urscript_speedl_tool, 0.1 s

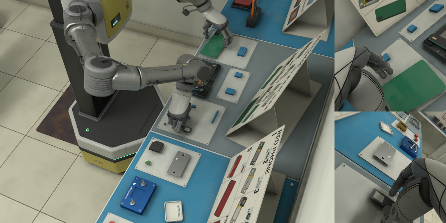R -34 1276 959, -2 100 -4, -44 -4 -90, 10, tips 17 32 122, 18 70 123, 7 47 80, -11 43 71. L 122 1262 1402, 1 100 -1, -86 1 51, 81, tips 11 -2 134, 26 -99 135, 7 -100 135, -11 -43 71. Camera 1292, -5 78 63, 100 7 0

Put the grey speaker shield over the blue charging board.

speedl(in_tool([0.001, 0.000, 0.013, 0.00, 0.00, 0.00]), a=5) # right
rq_move(231) # right
set_thumb([0.000, 0.000, 0.000]) # right
set_index([0.000, 0.000, 0.000]) # right
set_middle([0.000, 0.000, 0.000]) # right
set_ring([0.000, 0.000, 0.000]) # right
speedl(in_tool([0.000, 0.000, 0.000, 0.00, 0.00, 0.00]), a=5) # left
rq_move(55) # left
set_thumb([0.000, 0.000, 0.000]) # left
set_index([0.000, 0.000, 0.000]) # left
set_middle([0.000, 0.000, 0.000]) # left
set_ring([0.000, 0.000, 0.000]) # left
